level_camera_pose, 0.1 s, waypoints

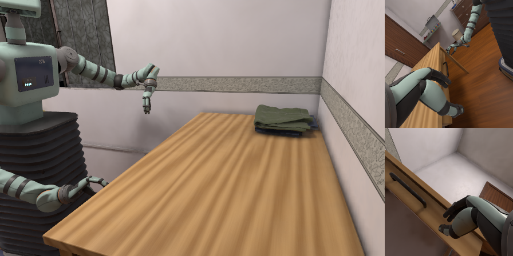R -317 457 731, 92 39 -6, 39 -92 -2, 16, tips 12 25 104, 18 53 105, 4 53 105. L -231 285 1177, 0 100 -1, 4 1 100, 53, tips 13 -7 104, 18 -72 105, 3 -72 105. Base. Camera 1160, -1 31 95, 100 4 0
R421614433592539494539408498016t500500500i500500500m500500500 L442571544500600499504501600053t500500500i500500500m500500500 B500500500

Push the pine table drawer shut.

R415612434592539494539408498026t500493500i499508500m500508500 L442571544500600499505501600059t500505500i500496500m500495500
